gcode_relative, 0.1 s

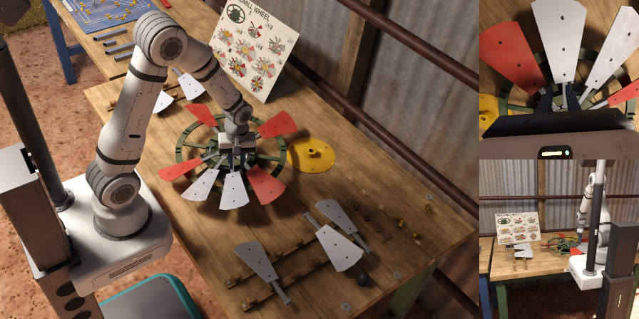R 448 12 104, -1 -2 -100, -88 47 0, 24. Base. Camera -102 -830 1202, 38 57 -73, 84 -53 2

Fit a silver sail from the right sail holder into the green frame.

G91 G1 X9.2 Y-24.1 Z4.1 A-2.1 B0.8 C2.6 S24.4
